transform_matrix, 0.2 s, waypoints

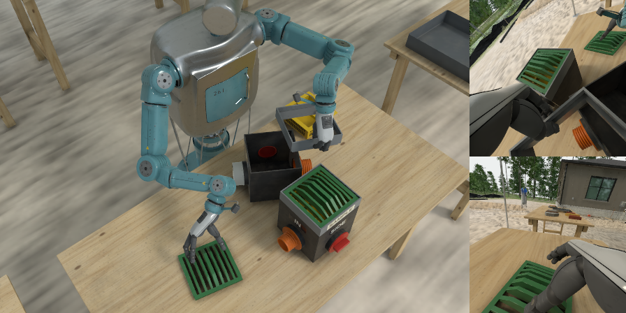R 575 -419 83, 54 -19 -82, -25 -97 6, 93, tips 15 -7 124, 21 101 125, 4 101 125. L 556 65 245, -25 5 -97, -89 39 25, 6, tips 15 -32 125, 21 -52 125, 5 -54 124. Base. Camera 1172 -736 1397, -51 37 -78, 62 78 -3
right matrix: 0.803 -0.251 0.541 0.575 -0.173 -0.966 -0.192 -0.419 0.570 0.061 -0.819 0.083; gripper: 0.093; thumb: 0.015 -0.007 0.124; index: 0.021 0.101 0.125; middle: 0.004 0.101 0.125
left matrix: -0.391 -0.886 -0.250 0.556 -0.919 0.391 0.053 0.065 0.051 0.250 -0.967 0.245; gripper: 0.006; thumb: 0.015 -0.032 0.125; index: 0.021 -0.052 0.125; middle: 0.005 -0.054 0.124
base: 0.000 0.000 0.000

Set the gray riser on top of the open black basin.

right matrix: 0.803 -0.250 0.541 0.574 -0.173 -0.966 -0.191 -0.419 0.571 0.060 -0.819 0.083; index: 0.021 0.100 0.125
left matrix: -0.453 -0.858 -0.243 0.541 -0.891 0.447 0.082 0.012 0.038 0.254 -0.966 0.255; gripper: 0.000; thumb: 0.017 -0.054 0.117; index: 0.020 -0.042 0.120; middle: 0.005 -0.051 0.123
